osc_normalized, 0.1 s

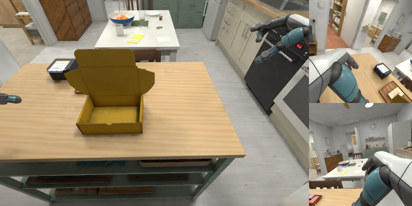R 538 -586 281, 62 46 -64, 77 -51 38, 100, tips 21 -14 152, 25 129 153, 7 85 143. L 664 242 243, 54 -56 -62, -70 -71 4, 83, tips 21 14 152, 22 -125 154, 8 -54 93. Base. Camera 217 -33 515, 63 -28 -72, -41 -91 0

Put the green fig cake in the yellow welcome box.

[0.000, 0.000, 0.000, 0.000, 0.000, 0.000, -0.44, 0.000, 0.000, 0.000, 0.000, 0.000, 0.000, -0.003, 0.001, -0.011, 0.000, 0.000, 0.000, 0.000, 0.000, 0.000, -0.40, 0.000, 0.000, 0.000, 0.000, 0.000, 0.000, 0.000, 0.000, 0.000, 0.000, 0.000, 0.000]
